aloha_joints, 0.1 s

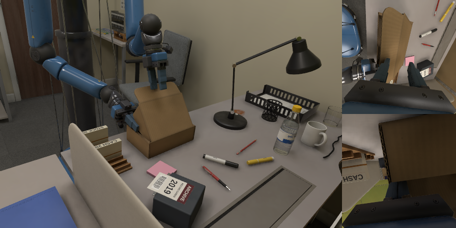R joints -32 -11 82 -94 -37 103, 512 -103 93, 97 -10 -22, 10 99 -3, 6. L joints -31 16 107 -7 -106 -71, 512 -8 237, 31 -4 -95, 94 -13 32, 49. Torso joints 731. Base. Camera 1100 -625 566, -57 68 -46, 73 67 10
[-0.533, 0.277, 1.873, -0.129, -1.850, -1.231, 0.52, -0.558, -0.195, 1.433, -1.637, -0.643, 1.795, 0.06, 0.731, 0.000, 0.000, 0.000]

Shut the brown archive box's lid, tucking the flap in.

[-0.531, 0.250, 1.831, -0.112, -1.818, -1.219, 0.53, -0.556, -0.194, 1.439, -1.625, -0.642, 1.781, 0.00, 0.731, 0.000, 0.000, 0.000]
